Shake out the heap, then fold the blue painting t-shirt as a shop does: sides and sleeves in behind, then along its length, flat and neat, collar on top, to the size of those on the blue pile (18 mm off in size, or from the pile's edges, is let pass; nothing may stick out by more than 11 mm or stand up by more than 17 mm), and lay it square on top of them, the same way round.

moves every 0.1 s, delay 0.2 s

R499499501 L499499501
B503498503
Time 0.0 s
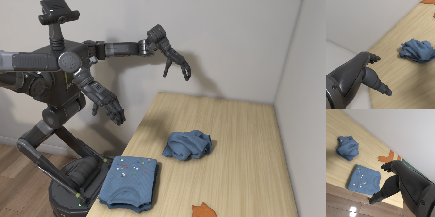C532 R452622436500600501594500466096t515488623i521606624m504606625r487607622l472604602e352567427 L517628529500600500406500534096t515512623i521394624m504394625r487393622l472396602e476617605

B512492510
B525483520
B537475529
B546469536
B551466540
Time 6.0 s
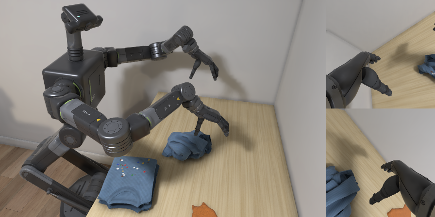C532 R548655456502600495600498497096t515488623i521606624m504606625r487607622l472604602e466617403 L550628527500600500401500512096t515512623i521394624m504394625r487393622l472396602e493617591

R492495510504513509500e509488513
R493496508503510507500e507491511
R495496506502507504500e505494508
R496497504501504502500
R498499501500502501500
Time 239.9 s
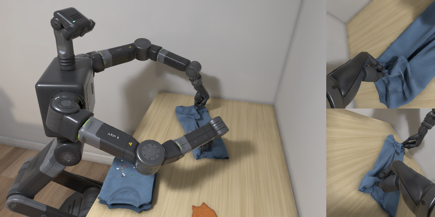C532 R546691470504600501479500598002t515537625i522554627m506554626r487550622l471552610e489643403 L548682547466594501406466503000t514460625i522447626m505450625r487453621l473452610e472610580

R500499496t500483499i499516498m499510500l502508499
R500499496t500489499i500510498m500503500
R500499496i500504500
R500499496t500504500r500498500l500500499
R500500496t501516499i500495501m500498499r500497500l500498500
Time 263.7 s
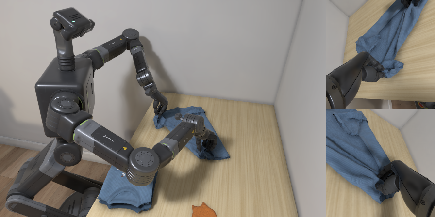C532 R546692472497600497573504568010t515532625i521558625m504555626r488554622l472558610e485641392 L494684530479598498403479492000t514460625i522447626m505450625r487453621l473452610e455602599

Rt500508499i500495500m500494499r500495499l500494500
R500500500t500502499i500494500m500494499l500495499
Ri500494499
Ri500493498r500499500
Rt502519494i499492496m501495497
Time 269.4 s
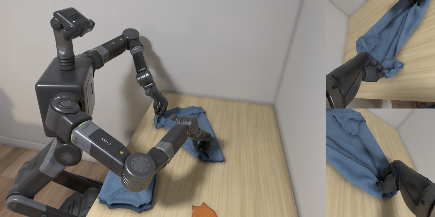C532 R543691469500600500577500564001t515535625i520552626m507551627r487548622l472549609e482642387 L494684530479598498403479492000t514460625i522447626m505450625r487453621l473452610e455602599

hold
Rt504535483i499482491m498488493r500501500l500502501
Rt502519492i500496497m497498497r500508500l499507501
Rt500500499i500509500m497509499r500513500l500516501
Rt500492500i500514500m497512499r500515500l501513500
Rt500489501i500512500m498512499r500511500l501510499
Rt500489501i500507500m499507500l501506499
Rt500492500i500501500m500502500l500504500
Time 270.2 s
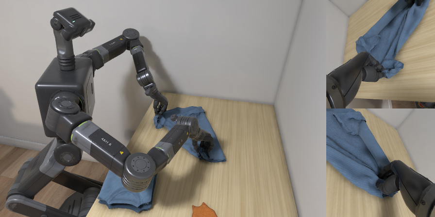C532 R543692469500600500577500564014t515533624i521563625m505562625r487563622l472564610e482642387 L494684530479598498403479492000t514460625i522447626m505450625r487453621l473452610e455602599

hold
hold
R499500500t501500500r500499500l500498500
R499500499t501508499i500497499m500498499r500495500l500495500
R498500499t501516497i500493498m500496499
R497500498t502523493i500489497m500495498
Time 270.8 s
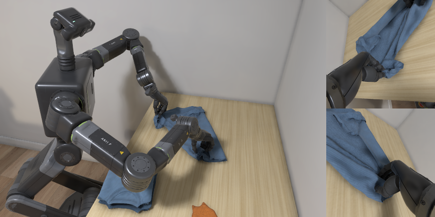C532 R543692469500600500577500564026t515525624i521566625m504566625r487565622l472567609e482642387 L494684530479598498403479492000t514460625i522447626m505450625r487453621l473452610e455602599

R497501498t501515495i500493498r500498500l500498500
R497500498t500504499i500497500m500498500r500498500l500497500
R497500498t500498501i500499500m500500501r500498500
R497500498t500496502i500500501r500498500l500498500
R498501498t499496502r500497500l500498500
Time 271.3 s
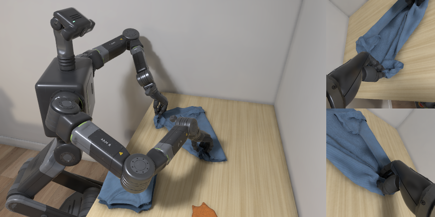C532 R542692469500600500577500564005t516541621i521560624m504561624r487561622l472562609e481643386 L494684530479598498403479492000t514460625i522447626m505450625r487453621l473452610e455602599

R497501498t499495502
R497501497
Rt499495502l500499500
R498501498i500501500
hold
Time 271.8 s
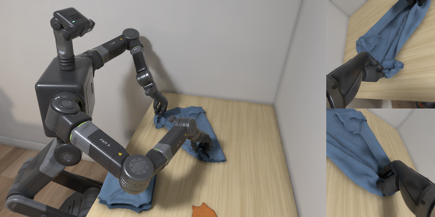C532 R541692468500600500577500564008t516538622i521560625m504562624r487558622l472559609e480643385 L494684530479598498403479492000t514460625i522447626m505450625r487453621l473452610e455602599

Rt500495501m500499501r500499500
hold
Rt500495501m500500501
R498502498t499485504i500511503m500511502r500511502l499510502
R497502497t499466503i500526503m499530502r500531503l497527501
R496502497t500457500i500540499m500535501r500546499l500539494
R495504496t501461497i500532497m500534498r501533497l502532491
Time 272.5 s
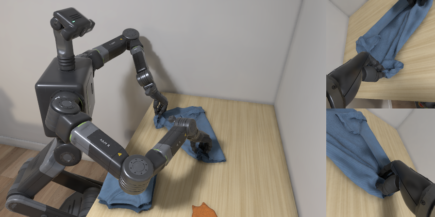C532 R541692468501600500577499564022t515531625i521568627m504568627r487564624l471565611e480643385 L494684530479598498403479492000t514460625i522447626m505450625r487453621l473452610e455602599

R495504496t501468493i500520495m500525495r501519496l501517493
R496503497t501478493i500506498m500520495l501507496
R496502498t501485494m500514496l501502499
R496500498t501493496m500506498l501502499
R496499497t500499499m500495502
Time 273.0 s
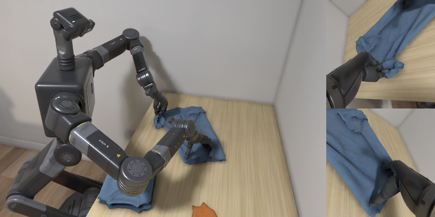C532 R539693466500600500577500564096t516480620i521605624m504613623r488606621l472603603e479643383 L494684530479598498403479492000t514460625i522447626m505450625r487453621l473452610e455602599

R497499497t499508504m500491503
R497500498t499511505m500492503
R496500498t499509504m500494501
R496501498t500506502m500495501
R496502498t500505502m500495501
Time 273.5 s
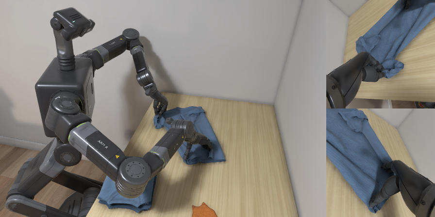C532 R538693465501600500577500564096t515484621i521606624m504610625r488606621l472605602e478643382 L494684530479598498403479492000t514460625i522447626m505450625r487453621l473452610e455602599

R496502497
R496501497t501504501m500496501
R496502497t501503501m500496501
R496502497
R496502497
